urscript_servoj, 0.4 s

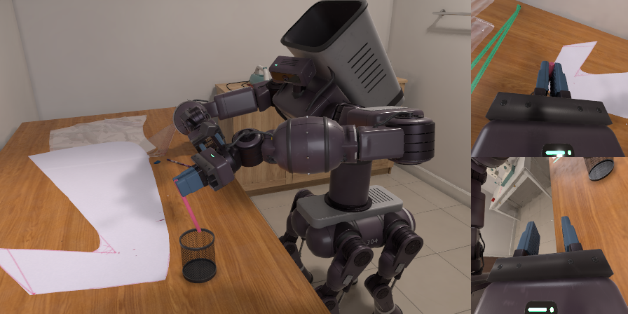R joints 115 37 -60 101 -75 34 4, 641 213 192, -18 94 -30, 88 1 -47, 40. L joints -29 105 70 108 35 -39 74, 785 501 239, 93 17 -31, 18 -98 1, 8. Torso joints 55. Camera 876 1240 605, -25 -89 -38, -96 29 -3
servoj([2.0121, 0.6472, -1.0407, 1.7601, -1.3069, 0.6008, 0.0746]) # right
rq_move(145) # right
servoj([-0.5026, 1.8289, 1.2293, 1.8881, 0.6102, -0.6782, 1.2944]) # left
rq_move(233) # left
set_torso([0.055])

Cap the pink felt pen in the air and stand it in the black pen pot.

servoj([-0.5312, 1.8651, 1.0513, 1.9021, 0.2951, -0.6310, 1.6260]) # left
rq_move(255) # left
